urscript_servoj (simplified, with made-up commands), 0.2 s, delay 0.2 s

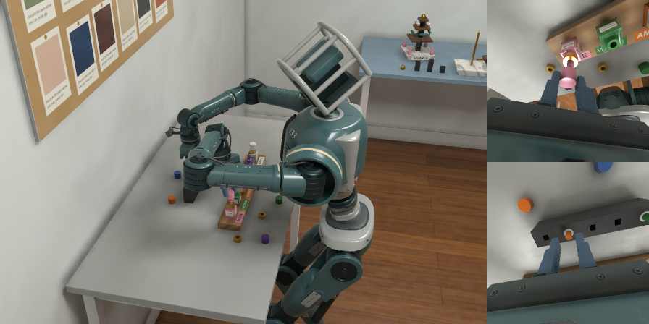R joints 86 25 -89 84 -93 89 59, 509 -99 109, 0 0 -100, 0 -100 0, 26. L joints 94 16 -98 104 -73 95 -132, 330 41 131, -26 21 -94, -64 -77 0, 26. Torso joints 391. Base. Camera -51 1496 1208, 19 -82 -54, -98 -22 0
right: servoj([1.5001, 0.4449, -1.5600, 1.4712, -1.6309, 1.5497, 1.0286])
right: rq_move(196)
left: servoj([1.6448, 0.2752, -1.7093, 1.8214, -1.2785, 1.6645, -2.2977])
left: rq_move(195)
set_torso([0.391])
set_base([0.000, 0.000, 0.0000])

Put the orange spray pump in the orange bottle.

right: servoj([1.4964, 0.4447, -1.5616, 1.4696, -1.6335, 1.5461, 1.0274])
left: servoj([1.6411, 0.2763, -1.7117, 1.8207, -1.2848, 1.6603, -2.3003])
left: rq_move(254)
set_base([0.000, 0.000, -0.0002])
